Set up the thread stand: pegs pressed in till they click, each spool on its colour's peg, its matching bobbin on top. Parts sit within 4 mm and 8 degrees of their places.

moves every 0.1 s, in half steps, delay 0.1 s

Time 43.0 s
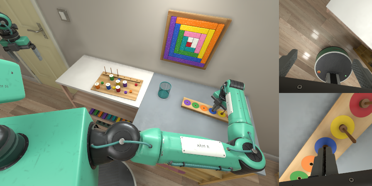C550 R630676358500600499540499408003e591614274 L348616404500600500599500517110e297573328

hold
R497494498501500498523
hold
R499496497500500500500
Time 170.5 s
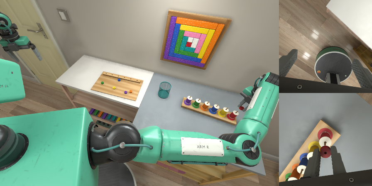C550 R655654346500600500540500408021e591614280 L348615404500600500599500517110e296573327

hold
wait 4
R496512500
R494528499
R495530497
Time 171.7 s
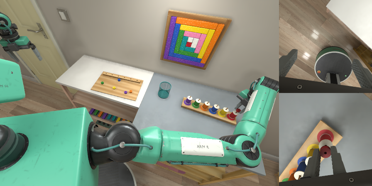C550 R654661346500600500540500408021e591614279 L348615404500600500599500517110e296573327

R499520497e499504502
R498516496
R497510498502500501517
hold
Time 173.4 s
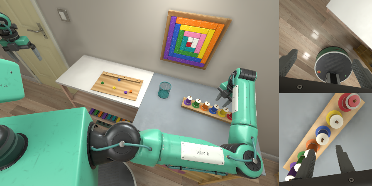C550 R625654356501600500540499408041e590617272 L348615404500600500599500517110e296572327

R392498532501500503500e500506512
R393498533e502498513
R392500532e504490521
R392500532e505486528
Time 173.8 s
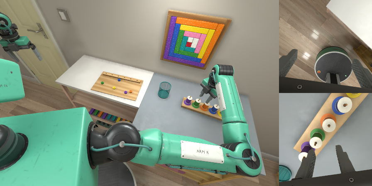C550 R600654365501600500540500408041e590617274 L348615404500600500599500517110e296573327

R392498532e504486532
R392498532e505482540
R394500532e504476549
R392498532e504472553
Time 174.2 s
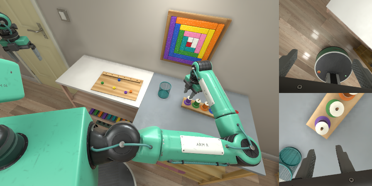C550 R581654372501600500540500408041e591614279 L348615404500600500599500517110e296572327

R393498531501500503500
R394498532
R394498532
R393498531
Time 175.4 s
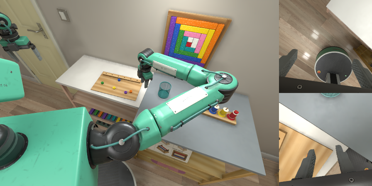C550 R514654394501600500540500408041e581588328 L348615404500600500599500517110e296572327

R394498532
R397498531e428470586
R397500531e423476583
R397504531e419480578
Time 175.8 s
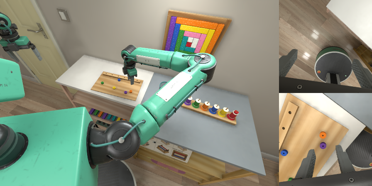C550 R491654402501600500540500408041e567581347 L348615404500600500599500517110e296572327

R397514531
R402530529
R412548526499498502500
R431568520
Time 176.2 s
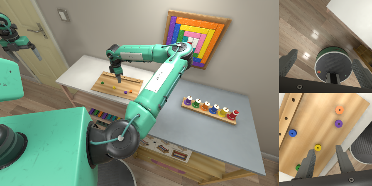C550 R470659409501600500540499408041e549578363 L347615404500600500599500517110e296572327

R453580514502500501500e442536541
R475574507e462532527
R492556502e477528517
R500530500
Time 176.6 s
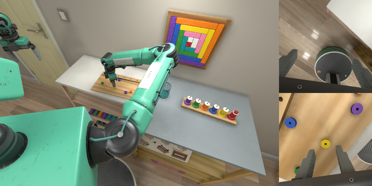C550 R461676412501600500540499408041e537586373 L347615404500600500599500517110e296572327

R501508498
hold
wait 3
R502498497
R504498498
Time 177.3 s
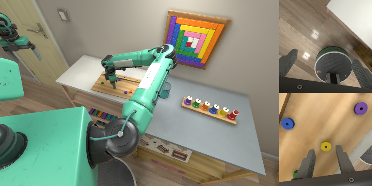C550 R461678412500600500540500408041e537587373 L347615404500600500599500517110e296572327

hold
hold
hold
R499512497
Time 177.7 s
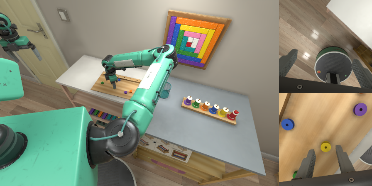C550 R461678412500600500540500408041e537587373 L347615404500600500599500517110e296572327

R500524496
R502526497
R501518498
R501510498
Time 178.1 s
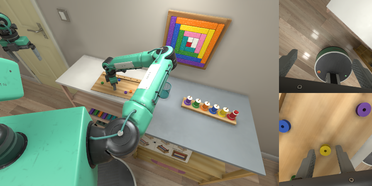C550 R461682412500600500540500408041e536589373 L347615404500600500599500517110e296572327

R501504498
hold
hold
R501498498500500500477
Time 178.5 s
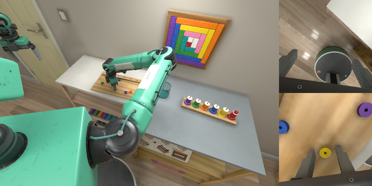C550 R461683412500600500540500408041e536590373 L347615404500600500599500517110e296572327

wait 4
R499498497500500500496
hold
hold
hold
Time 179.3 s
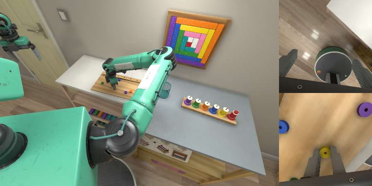C550 R461683412500600500540500408021e536590373 L347615404500600500599500517110e296572327

R503466499
R506434497
R520408493
R536402486e537454471
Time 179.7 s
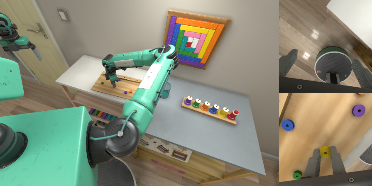C550 R462675412500600500540500408021e538587372 L347615404500600500599500517110e296572327

R558408480
R578426473
R594448469
R603468465
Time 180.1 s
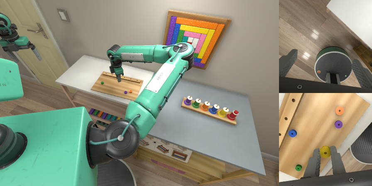C550 R475657407500600500540500408021e551579362 L347615404500600500599500517110e296572327

R608484465e578510427
R608494465e573514424
R608498465
R609500463
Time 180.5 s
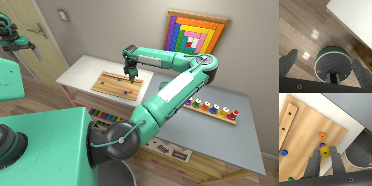C550 R501654399500600500540500408021e572582341 L348615404500600500599500517110e296572327

R607498462
R606498464
R606498464
R608498465501500498500
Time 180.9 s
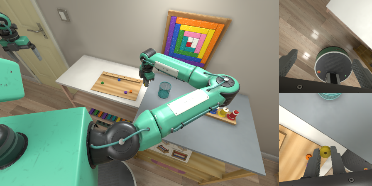C550 R525654391499600500540500408021e585592321 L348615404500600500599500517110e296572327

R608498465
R606498464
R606498464
R608496465e510544425
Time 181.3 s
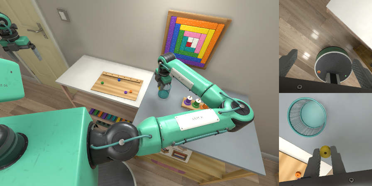C550 R545654384500600500540500408021e590599305 L348615404500600500599500517110e296572327

R606498464e506546432
R606498464
R608498465
R608496465
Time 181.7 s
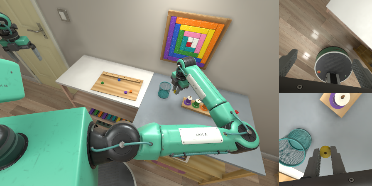C550 R568654377499600500540500408021e591609289 L348615404500600500599500517110e296573327

R606496464e496528459
R606496464e495528465
R607496467e495520472
R608496465
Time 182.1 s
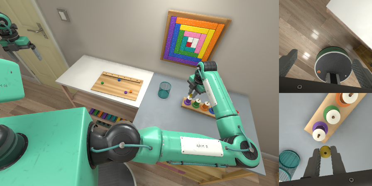C550 R594654368499600500540500408021e590617277 L348615404500600500599500517110e296572327

R608498465502502497500
R608496465e499504490
R605496466499500497500e499502497
R607496467e501494505
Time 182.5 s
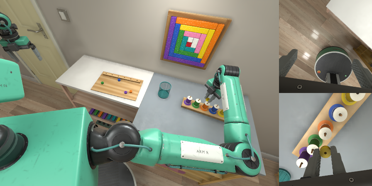C550 R614654361499600500540501408021e590618274 L348615404500600500599500517110e296572327

R607496467e503488511
R601496468e502488513
R582494473e503488515
R562494480
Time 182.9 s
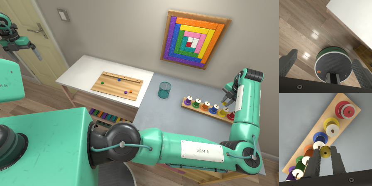C550 R636654354499600500540500408021e590616275 L348615404500600500599500517110e296572327

R533494491
R508496498
hold
R497496498501500498500
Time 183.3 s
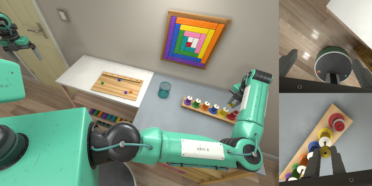C550 R642654352500600500540500408021e591615277 L348615404500600500599500517110e296573327

hold
R498498499
R498500499
R498512499
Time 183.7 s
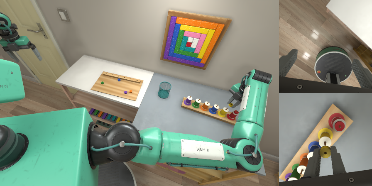C550 R642654352500600500540500408021e591615276 L348615404500600500599500517110e296573327

R497526498
R497528498
R498522499
R498516499
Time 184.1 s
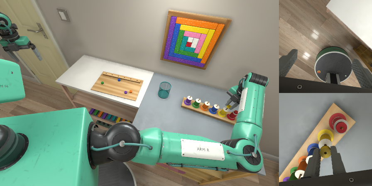C550 R642659352500600500540500408021e591615276 L348615404500600500599500517110e296573327

R498514499
R498516496e500508504
R499520497
R499516497
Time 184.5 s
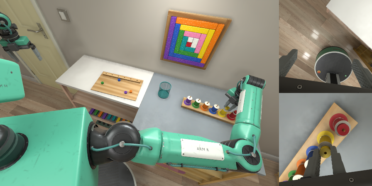C550 R642664352500600500540500408021e590616275 L348615404500600500599500517110e296573327

R499510497500500500518
hold
hold
hold
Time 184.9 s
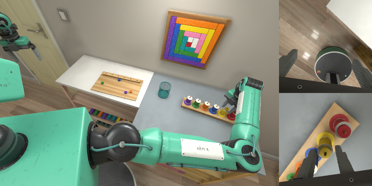C550 R642666352500600500540500408039e590616275 L348615404500600500599500517110e296572327

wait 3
R497498498
R495496497
hold
R497496498
hold
hold
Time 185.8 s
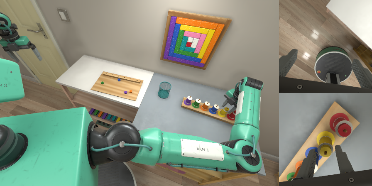C550 R642666352500600500540500408039e590616275 L348615404500600500599500517110e296572327

R493470500
R483444506
R452444519500496500500e501496505
R421458533500492500500e500504504
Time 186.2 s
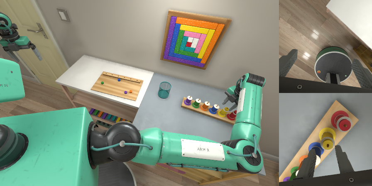C550 R639659353500600500540500408039e590615275 L348615404500600500599500517110e296572327

R403474541500490500500e500504507
R399486544500490500500e501498510
R400494542499490502500e501496514
R397496543501488503500e502492520
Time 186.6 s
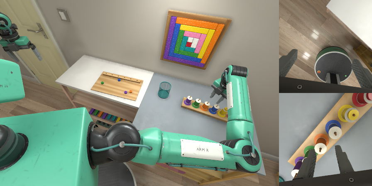C550 R619654363501600500547499412039e590616276 L348615404500600500599500517110e296573327

R397496543502486501500e503488523
R397498543500486500500e504484530
R399498544499486502500e504478537
R399498544501484503500e503478543
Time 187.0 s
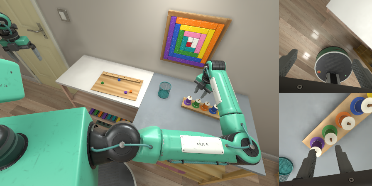C550 R598654373501600500555499417039e591614280 L348615404500600500599500517110e296572327

R399498544501484503500
R399498544502484501500
R397498543500484500500
R397498543499482502500
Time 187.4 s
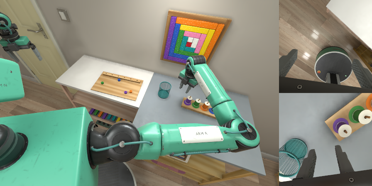C550 R577654383501600500565500424039e592608290 L348615404500600500599500517110e296572327

R400498542501482503500
R400498542502484501500
R400496542502484501500
R397496543500482500500
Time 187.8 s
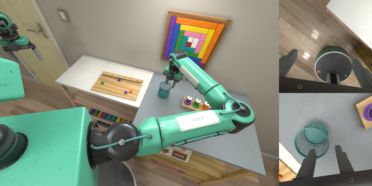C550 R556654393500600500574500432039e590600304 L348615404500600500599500517110e296572327

R399498544500482500500e471456587
R399498544502482501500e464454588
R400496542501484503500e457454588
R403496541500484500500e453464586
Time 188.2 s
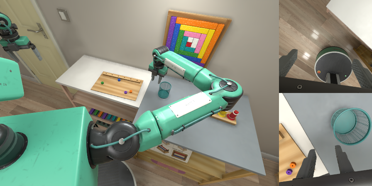C550 R532654404500600500583500444039e582589326 L348616404500600500599500517110e296573327

R400496542500484500500e444466590
R400498542502484501500
R400498542502484501500
R400498542502486501500
